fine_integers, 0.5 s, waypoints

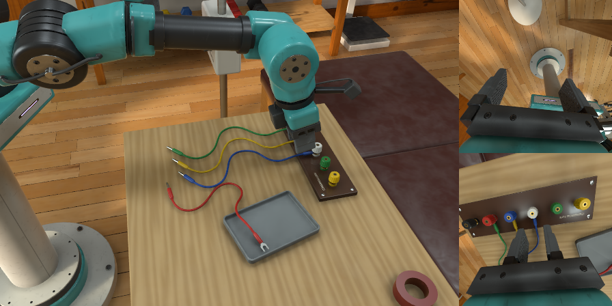R 875 13 59, 21 10 -97, 44 -90 0, 30. L 456 270 137, 0 0 -100, 0 -100 0, 94. Camera 876 -584 562, -17 71 -68, 97 23 -1
87495,1342,5896,-29898,-6903,-3603,2981,45627,27034,13713,-31414,1,1,9400

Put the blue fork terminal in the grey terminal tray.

87770,1529,2412,-29936,-6759,-3609,2181,45627,27044,13713,-31417,-1,0,9400
